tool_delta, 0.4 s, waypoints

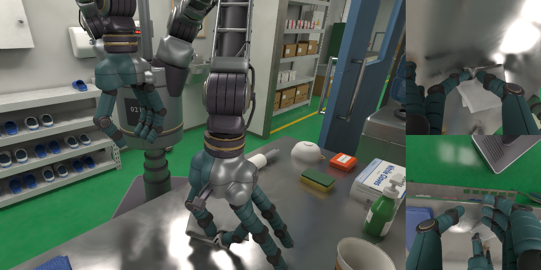R -206 288 627, 0 100 0, 70 0 72, 49, tips 0 -40 232, 37 38 234, 0 37 234, -37 37 234. L 45 459 426, 0 100 0, -89 0 46, 17, tips 0 23 230, 37 -155 214, 0 -22 233, -37 -156 214. Camera 493, 0 42 91, 100 -1 0

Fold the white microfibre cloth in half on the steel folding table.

R500500500500500500501t500499500i500500500m500500500r500500500 L500501504500500500483t500490497i500508506m500518494r500509506
